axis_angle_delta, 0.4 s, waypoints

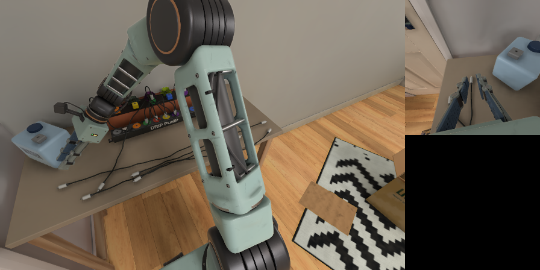R 489 341 888, -4 75 -66, 98 15 11, 24. Base. Camera -7 100 1348, 63 -30 -71, -43 -90 0

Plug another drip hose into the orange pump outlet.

position: -1.5 3.8 -5.7; rotation: 0.69 0.51 -0.50 12.8; gripper: 3.2
